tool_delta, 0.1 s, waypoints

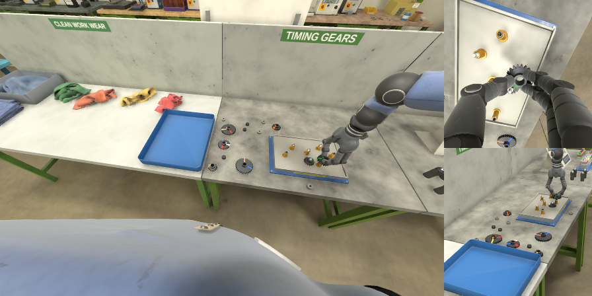R 500 603 382, 0 100 0, 5 0 -100, 15, tips 0 -18 176, 15 19 178, -15 19 177. Base. Camera 706, 0 81 59, 100 1 0

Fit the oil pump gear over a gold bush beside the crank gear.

R500499503501500500485t500529485i500476490m500478491 B500500500
